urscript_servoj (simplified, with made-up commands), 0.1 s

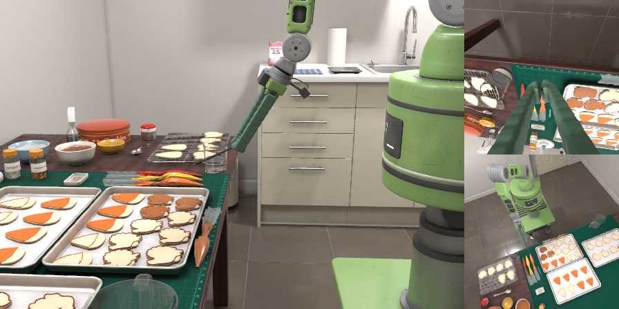R joints 30 46 129 -22 -26 -19, 571 -230 140, 49 -9 -87, -15 97 -19, 2. Torso joints 102. Camera 487 1159 517, 7 -96 -28, -100 -7 -1
servoj([0.5245, 0.8075, 2.2565, -0.3850, -0.4509, -0.3297])
rq_move(251)
set_torso([0.102])

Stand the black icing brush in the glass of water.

servoj([0.4918, 0.6943, 2.1760, -0.3456, -0.1273, -0.3390])
rq_move(255)
